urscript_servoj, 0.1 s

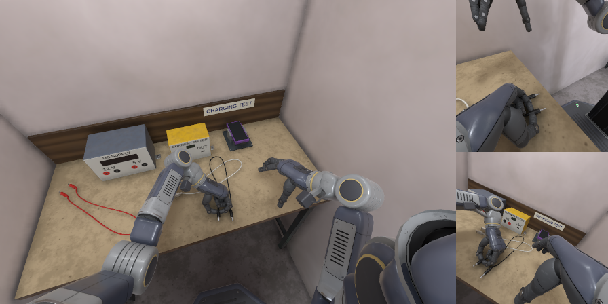R joints 21 -6 10 129 44 -89 -23, 381 -207 159, 16 35 -93, 96 17 23, 96, tips 15 -12 123, 21 106 124, 4 106 125, -13 107 122, -28 104 102. L joints -15 37 -9 48 49 -98 -62, 395 -46 1, -50 4 -87, 8 100 0, 0, tips 18 -36 106, 19 -55 108, 6 -44 71, -10 -40 63, -21 -40 56. Torso joints 615. Base. Camera 108 -17 672, 63 -13 -76, -21 -98 0
servoj([0.3726, -0.0977, 0.1743, 2.2525, 0.7741, -1.5583, -0.4059]) # right
rq_move(0) # right
set_thumb([0.015, -0.012, 0.123]) # right
set_index([0.021, 0.106, 0.124]) # right
set_middle([0.004, 0.106, 0.125]) # right
set_ring([-0.013, 0.107, 0.122]) # right
set_little([-0.028, 0.104, 0.102]) # right
servoj([-0.2641, 0.6455, -0.1503, 0.8346, 0.8623, -1.7106, -1.0845]) # left
rq_move(255) # left
set_thumb([0.018, -0.036, 0.106]) # left
set_index([0.019, -0.055, 0.108]) # left
set_middle([0.006, -0.044, 0.071]) # left
set_ring([-0.010, -0.040, 0.063]) # left
set_little([-0.021, -0.040, 0.056]) # left
set_torso([0.615])
set_base([0.000, 0.000, 0.0000])

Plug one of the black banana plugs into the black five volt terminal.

servoj([-0.2392, 0.7261, -0.1386, 0.7947, 0.8625, -1.7463, -1.0590]) # left
set_thumb([0.020, -0.052, 0.096]) # left
set_index([0.022, -0.039, 0.097]) # left
set_middle([0.006, -0.044, 0.069]) # left
set_ring([-0.010, -0.040, 0.060]) # left
set_little([-0.021, -0.040, 0.054]) # left
set_base([0.000, 0.000, 0.0001])
